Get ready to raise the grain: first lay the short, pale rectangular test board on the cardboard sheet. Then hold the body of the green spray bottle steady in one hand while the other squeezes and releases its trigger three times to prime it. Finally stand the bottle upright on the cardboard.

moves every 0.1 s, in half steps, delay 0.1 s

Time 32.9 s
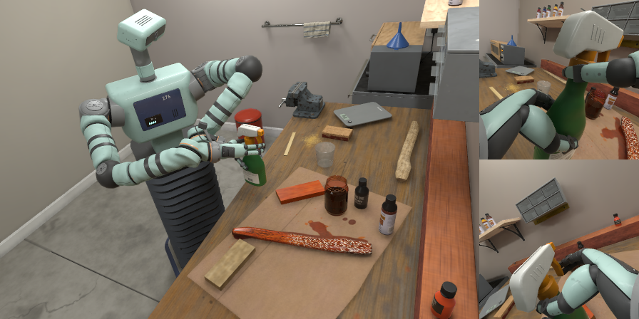C534 R489634464558531576580501439064t514503604i517581606m504577605e374638454 L487656468551555434421500439046t512489605i518431606m504431606e493591515

Rt499497500i501500500m500501500
Rt499504500i501497500m500497500
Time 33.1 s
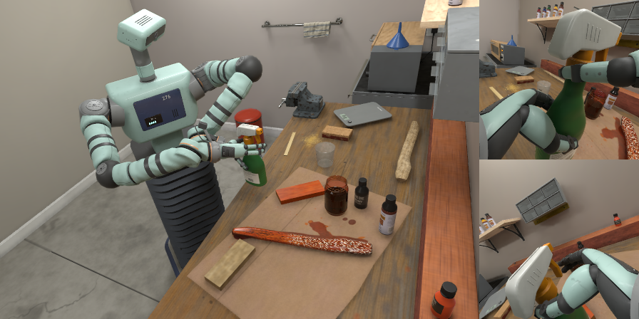C534 R489634464558531576579501439072t513498604i517585605m504580605e374638454 L487656468551555434421500439046t512489604i518431606m504431606e493591515

R497496505t500511500i500492500m500491500
R495496505t500512500i500489500m500488500
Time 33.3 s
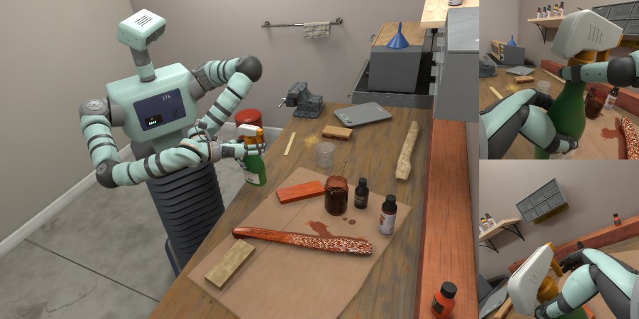C534 R489634464558531576579501439068t513500605i518582606m504578605e374638454 L487656468551555434421500439046t512489604i518431606m504431606e493591515

R493496507t500508500i500489500m500488500
R493496507t500497500i500494500m500501500
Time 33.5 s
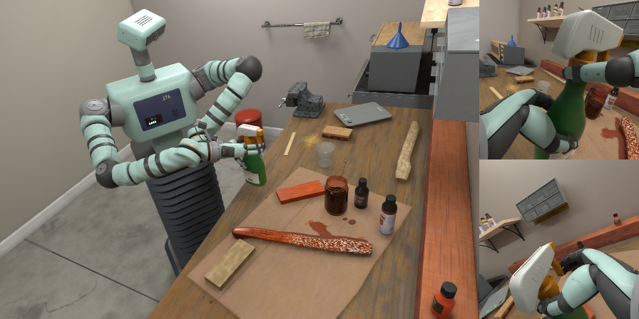C534 R489634465558531576579501439058t513505605i518576605m504573606e373638454 L487656468551555434421500439046t512489604i518431606m504431606e493591515

R493496505t501511500m500498500
R493498505t502524498i499491500m500496499 Lt506471493m499509498
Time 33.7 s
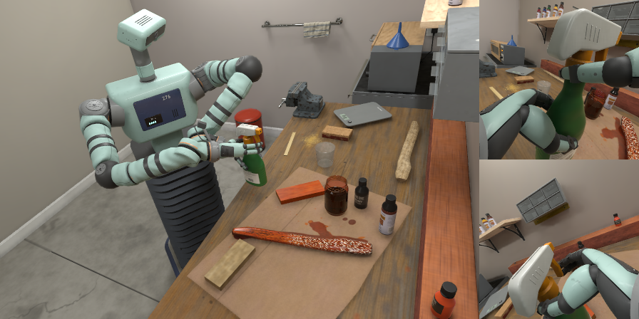C534 R488634465558531576579500439059t512502604i518574605m504573606e373638454 L487656469551555434421500439046t512489604i518431606m504431606e493591515

Rt503534494i499485499m500490498
R496496503t503529495i499483499
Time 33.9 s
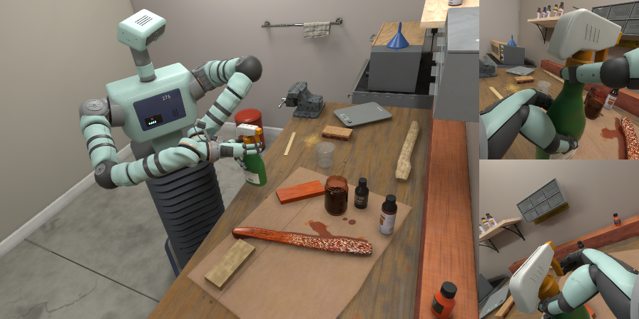C534 R488634465558531576579501439052t513509605i517574605m504572605e372639453 L487656468551555434421500439046t512489605i518431606m503431606e493591515

Rt501528493i500478497m500488497
Rt500525493i501476496m500488498
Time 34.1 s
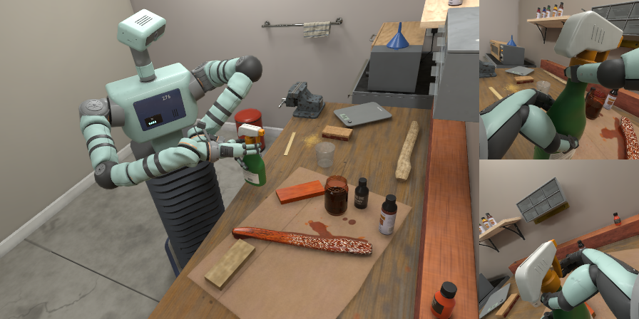C534 R488634466557531576580501440042t515515604i516573605m504567605e372639453 L487656468551555433421500439046t513489605i518431606m503432605e493591515

Rt499519496i501482498m500492499
R498494500t500507499i500495500m500499500
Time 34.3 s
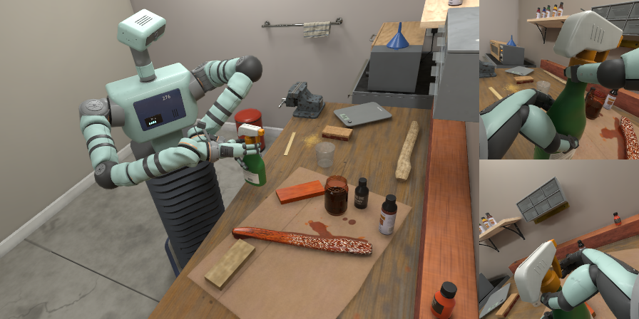C534 R488634466557531576580501440041t515514604i516571605m503565604e372639453 L487656468551555433420500439046t513489605i518431606m503432605e493591515

R500494500t500501500i500503500m500503500
R502494498t500501500i500504500m500504500
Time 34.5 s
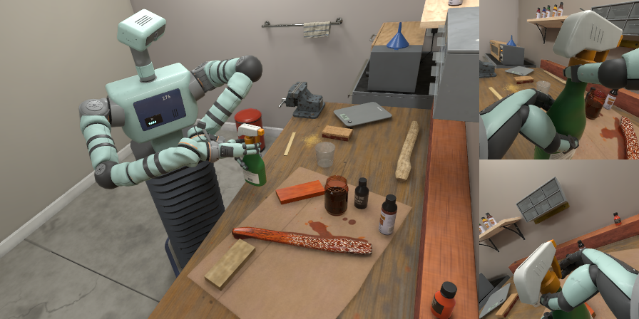C534 R488634465557531576580501440044t514512605i516571605m503566605e372639453 L487656468551555433420500439046t513489605i518431606m503432605e493591515

R502496498t501502499i500503500m501502499
R502496500t501504499i500501500m501500499
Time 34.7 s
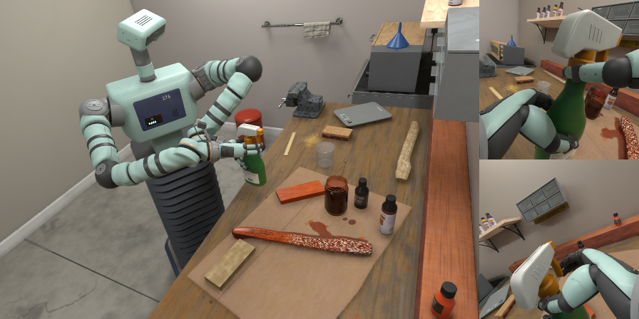C534 R489634465557531576580501439054t514507605i516576605m503572605e373638454 L487656468551555434420500439046t513489605i518431606m503432605e493591515

Rt501500500i500504501m501502500
Rt500492501i500510500m500507500
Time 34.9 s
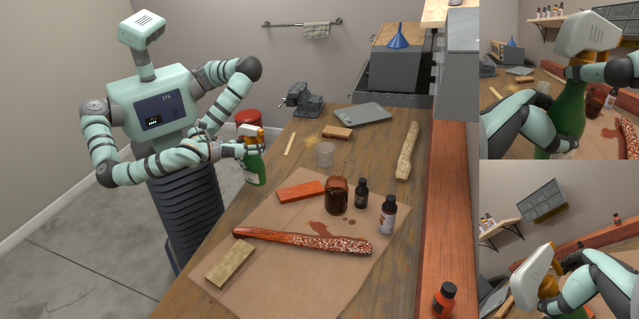C534 R489634464557531576580501439058t514506604i516577605m503575605e374638454 L487656468551555434421500439046t513489605i517431606m503432605e493591515

Rt499488500i501512498m500511500
Rt499488500i501507499
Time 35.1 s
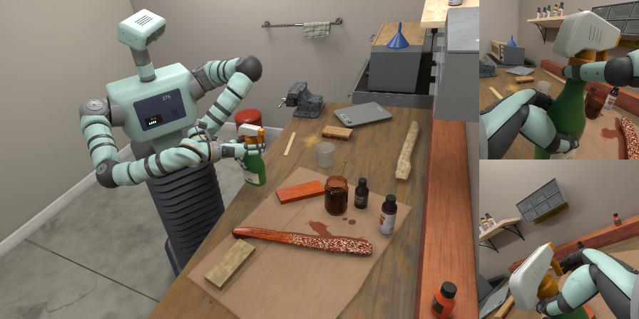C534 R489634464558531576580501439067t514502605i516584606m503578605e374638454 L487656469551555434421500439046t514489605i517431606m502432605e493591515

Rt499495499i501500500m500504500 Lt503471493
R496496501i501498501
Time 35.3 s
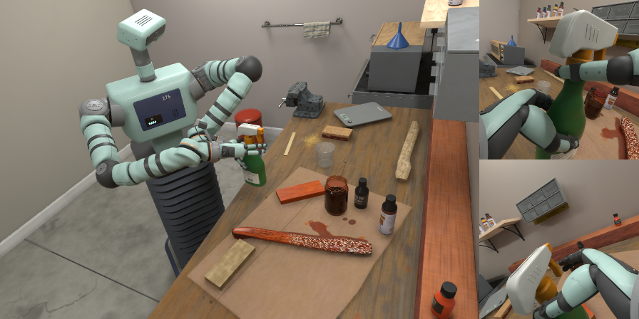C534 R489634464558531576579501439080t513494604i517588605m503585605e374638454 L487656469551555434421500439046t514489605i517431605m502432605e493591515

R488494488t500502500i500496500m500498500
R476490473i500496500
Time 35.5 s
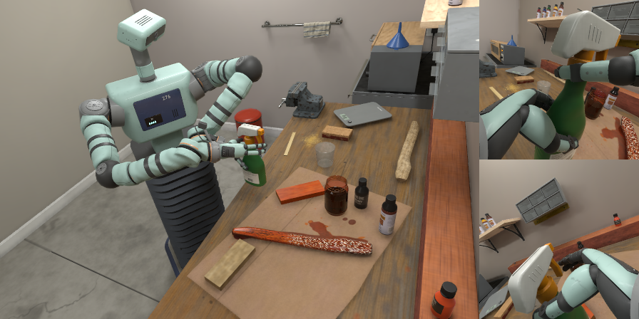C534 R489634464558531576580500439078t513495604i518587605m503584605e374638454 L487656469551555434421500439046t513489605i517431606m502432605e493591515

R463480455i500498500m500499500
R454466440i500503499 L498496500
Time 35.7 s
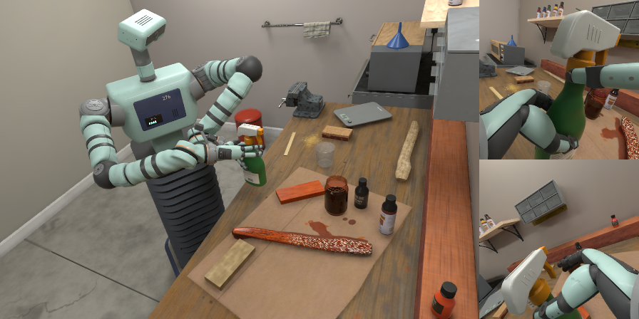C534 R486633460558531576579501439075t513495604i517581607m503583605e372638453 L487656469551555434421500439046t513489605i517431606m502432605e493591515

R454456436 L502506490
R458450440 L508516474502498500500
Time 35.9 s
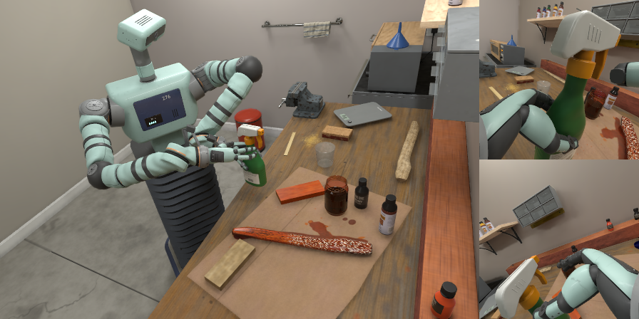C534 R481629452558531576579501439075t513495604i517581607m503583605e368636451 L487657468551555434421500439046t513489605i517431606m502432605e493591515

R469456454 L519526455
R480468473500502500500 L531532437502498500500
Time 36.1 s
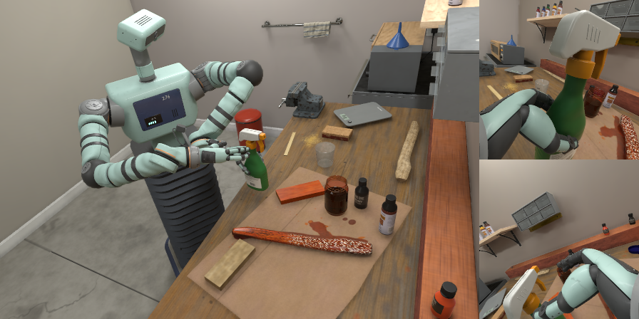C534 R477624446558531576579501439075t513495604i517582606m503583605e366633449 L489659464552555435421501438046t512489605i517431606m502432605e493594514

R490482487 L541530427502498498500
R496492499 L546526430502498498500
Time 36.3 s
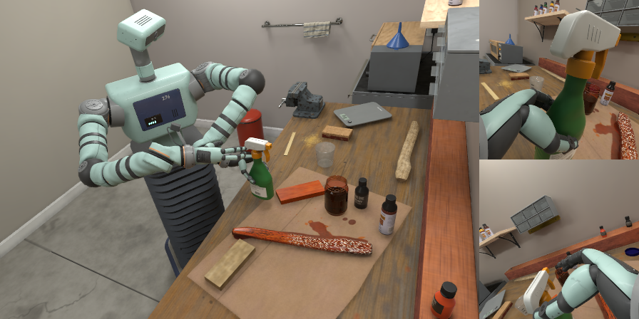C534 R475621443558531575579501439075t513495604i517582606m503583605e365631449 L493664456553556436422502437046t512489605i517431606m502432605e494602513

L537530452
L522536474
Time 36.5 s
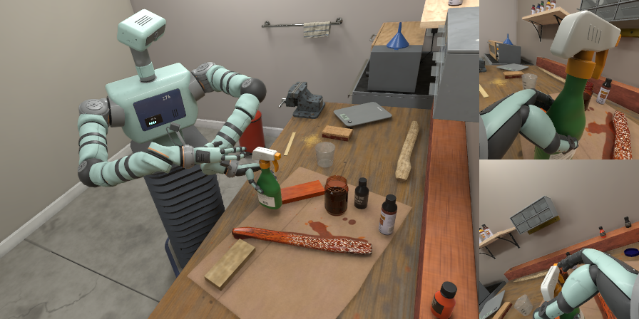C534 R475621443558531575579501439075t513495604i517582606m503583605e365631448 L499668448554556437423503436046t512489605i517431606m502432605e494610512

L509532491
L500522500
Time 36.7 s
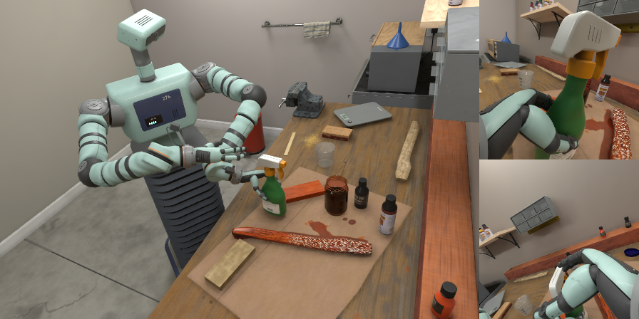C534 R475621443558531575579501439075t513495604i517582606m503583605e364631448 L501673445554556437423503437045t512489605i517431606m502432605e494615512

L498510502
hold
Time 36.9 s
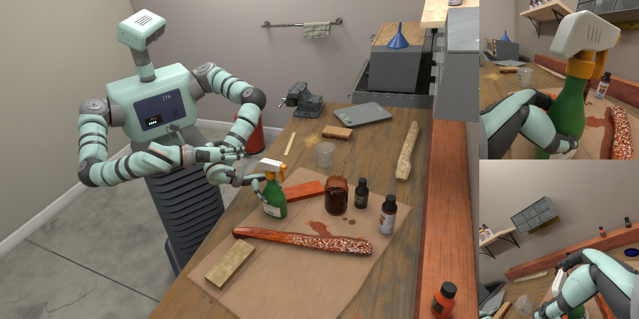C534 R475621443558531575579501439075t513495604i517582606m503583605e364631448 L501675445554556437423503437045t513489605i517431606m502432605e493618511

hold
Lt502471493m501508499
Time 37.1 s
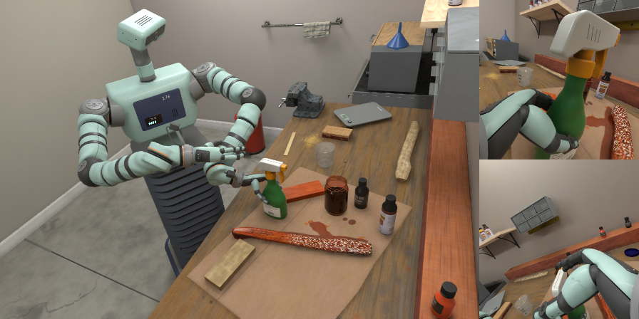C534 R475621443558531575579501439075t513495604i517582606m503583605e364631448 L501675445553556437422503437046t513489605i517431606m502432605e493618511

hold
hold
L498498502t501485498i500511499m500504499
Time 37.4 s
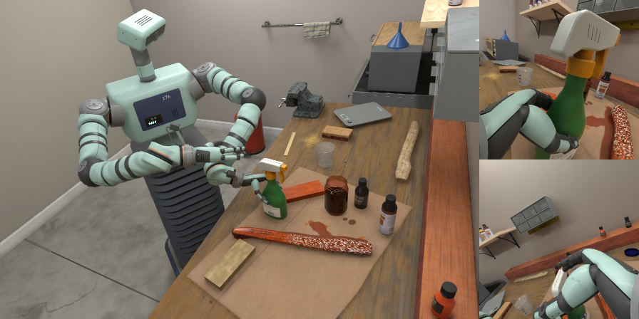C534 R475621443558531575579501439075t513495604i517582606m503583605e365631448 L501675445553556437422503437046t513489605i517431606m503432606e493618512

L498500502t501500500i499500500m499500500
Lt500501500i500499500m500499500
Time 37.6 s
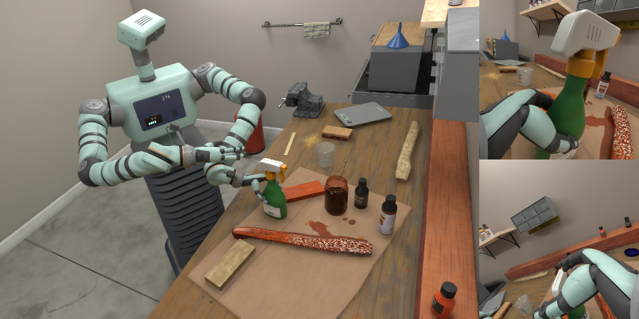C534 R475621443558531575579501439075t513495604i517582606m503583605e365631448 L501675445553556436422503437046t513490605i518430606m503431606e493618512

Lt500502500i500499500m500499500
Lt500502500i500499500m500498500
Lt500503500i500498500m500497500
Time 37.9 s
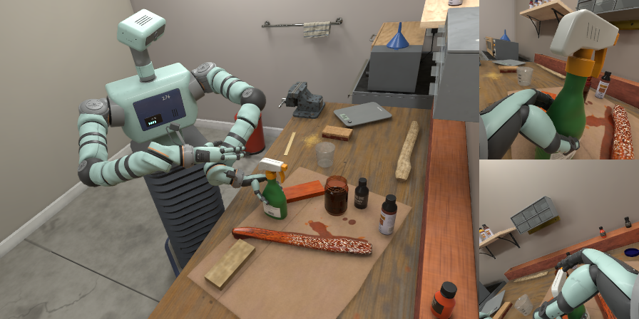C534 R475621443558531575579501439075t513495604i517582606m503583605e365631448 L501675445553556436422503437050t513492605i517428606m503430606e493619511

Lt500509500i500492500m500492500
L497496505t499512499i500485499m500488499
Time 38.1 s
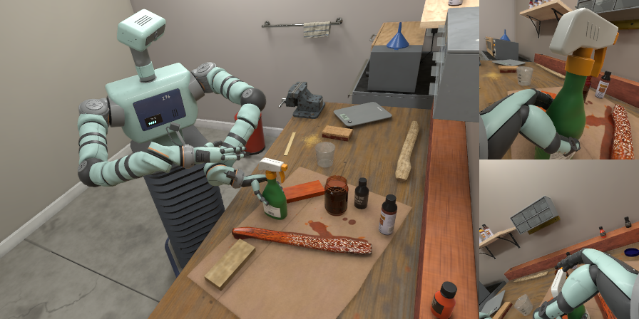C534 R475621443558531575579501439075t513495604i517582606m503583605e365631448 L501676445553556437422503437053t513493605i517427606m503428606e493619511

L488490514t499514499i500488499m500485499
L478484528i500495500m501491500
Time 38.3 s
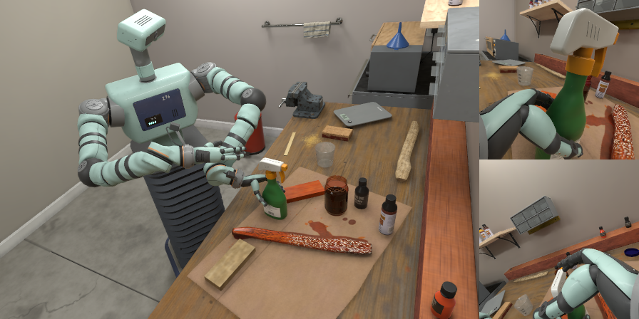C534 R475621443558531575579501439075t513495604i517582606m503583605e365631448 L500675446553556437422503437069t513501604i518417605m503420605e493619511

L464478544i500498500
L452474558
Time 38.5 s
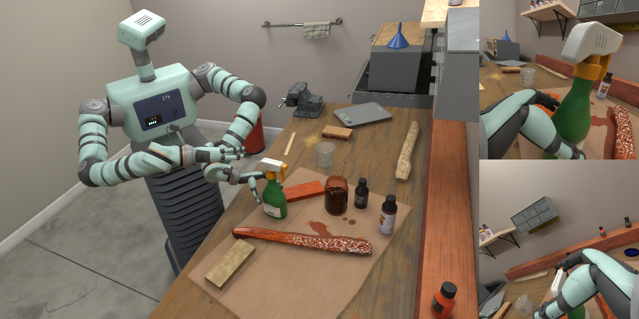C534 R475621443558531575579501439075t513495604i517582606m503583605e365631448 L497674449553556436422502437081t512508604i518414605m503414605e494617512

L445470565
L447472563
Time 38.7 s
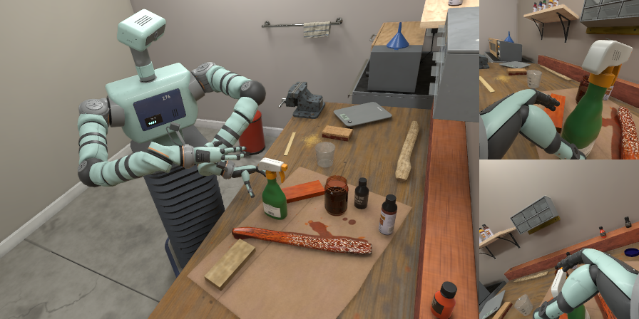C534 R475621443558531575579501439075t513495604i517582606m503583605e365631448 L492671456553556436422502437081t512508604i518413605m504414606e493612512

L459478549
L473484535
